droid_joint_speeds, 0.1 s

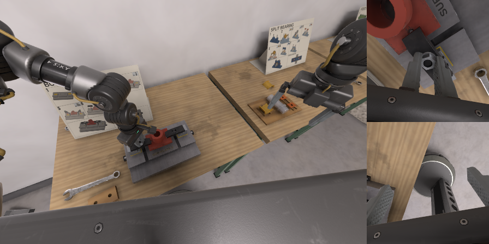R joints 156 56 -138 142 -71 28 -154, 335 -373 313, 0 0 -100, -64 -77 0, 110. L joints 102 18 -120 127 -63 -6 -106, 394 152 110, 1 0 -100, -86 52 -1, 18. Torso joints 838. Base. Camera 121 -9 642, 55 -6 -83, -12 -99 0

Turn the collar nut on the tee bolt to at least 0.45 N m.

[-0.03, -0.02, 0.00, -0.03, 0.01, -0.01, -0.02, 0.00, -0.08, 0.00, -0.03, -0.07, 0.02, -0.05, -0.07, 1.00, -0.001, 0.000, 0.000, 0.00]
